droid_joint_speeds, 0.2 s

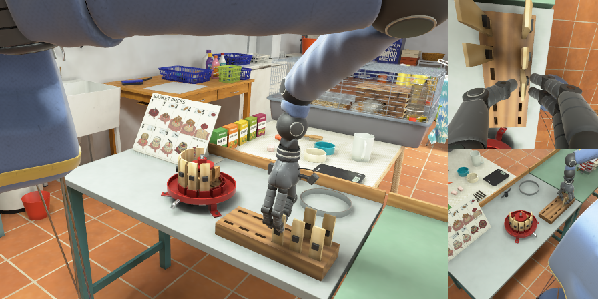R joints 100 52 -125 117 -66 -4 -46, 613 -345 915, -6 -2 -100, -95 -29 6, 22, tips 0 -23 176, 15 22 178, -15 21 179. Torso joints 821. Base. Camera -22 -906 1415, 58 74 -34, 80 -60 4

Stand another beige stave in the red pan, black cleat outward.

[0.00, 0.00, 0.00, 0.00, 0.00, 0.00, 0.00, 0.93, 0.000, 0.028, 0.000, 0.000, -0.031, -0.005, 0.000, -0.033, -0.005, 0.000, 0.000, 0.000, 0.00]
